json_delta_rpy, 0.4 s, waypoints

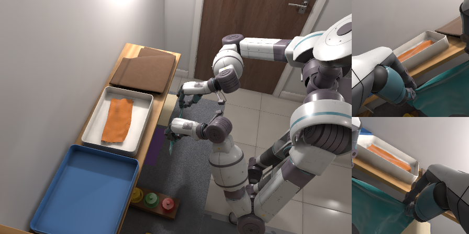R 545 20 381, 30 7 -95, 95 -1 30, 0, tips 22 49 153, 33 64 155, 6 61 154. L 547 201 381, 31 -8 -95, -95 0 -31, 0, tips 19 -47 154, 29 -63 155, 5 -62 154. Base. Camera 420 898 1522, 10 -57 -82, -97 -23 4

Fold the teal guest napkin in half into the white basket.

{"right": {"position": {"x": 0.3, "y": -27.9, "z": -56.8}, "rotation": {"roll": 0.0, "pitch": 2.2, "yaw": 0.0}, "thumb": {"thumb_x": 3.9, "thumb_y": 31.3, "thumb_z": -14.0}, "index": {"index_x": -4.7, "index_y": -19.3, "index_z": -9.1}, "middle": {"middle_x": 0.8, "middle_y": -9.2, "middle_z": -5.1}}, "left": {"position": {"x": 0.8, "y": -25.4, "z": -56.5}, "rotation": {"roll": 0.1, "pitch": 2.6, "yaw": 0.0}, "thumb": {"thumb_x": 6.2, "thumb_y": -32.5, "thumb_z": -13.8}, "index": {"index_x": -0.2, "index_y": 22.3, "index_z": -9.8}, "middle": {"middle_x": 1.3, "middle_y": 9.1, "middle_z": -4.8}}, "base": {"forward": 0.0, "left": -0.1, "turn_left": 0.0}}
